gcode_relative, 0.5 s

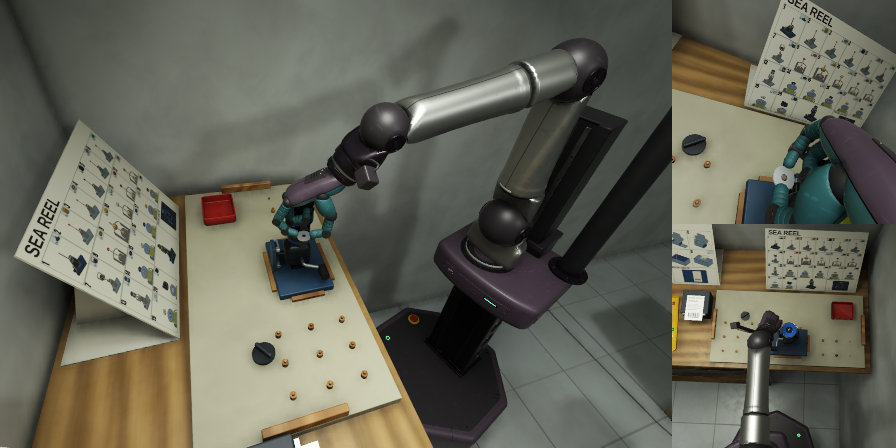R 539 -147 1057, 8 10 -99, 77 -64 0, 9, tips 18 29 106, 18 63 108, 6 44 66, -10 41 58, -22 41 53. Base. Camera 809 232 1484, -52 -57 -64, -79 61 9

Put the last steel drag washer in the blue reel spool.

G91 G1 X-33.5 Y-61.2 Z11.1 A-0.2 B0.3 C5.4 S5.8
